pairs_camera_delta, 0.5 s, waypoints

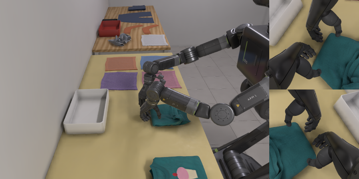R 100 93 1300, 42 76 49, -76 59 -28, 50, tips 15 14 124, 21 79 125, 4 79 126, -13 80 122, -28 82 109. L 105 148 1211, 42 76 49, 78 -3 -62, 50, tips 15 -14 124, 21 -79 125, 4 -80 125, -13 -80 121, -27 -82 109. Base. Camera 823, -3 -85 -53

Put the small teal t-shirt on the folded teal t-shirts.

R: position x=+11 y=+18 z=+12 rotation rx=-0.1 ry=-0.9 rz=+1.7 grip=+1 thumb thumb_x=+0 thumb_y=+0 thumb_z=+0 index index_x=+0 index_y=+0 index_z=+0 middle middle_x=+0 middle_y=+0 middle_z=-1 ring ring_x=+0 ring_y=+0 ring_z=+0 little little_x=+0 little_y=+0 little_z=+0 | L: position x=+12 y=+18 z=+12 rotation rx=+0.2 ry=-0.9 rz=+1.3 grip=-1 thumb thumb_x=+0 thumb_y=+0 thumb_z=+0 index index_x=+0 index_y=+0 index_z=+0 ring ring_x=+0 ring_y=+0 ring_z=+0 little little_x=+0 little_y=+0 little_z=+0 | base forward=+0 left=+0 turn_left=+0.0
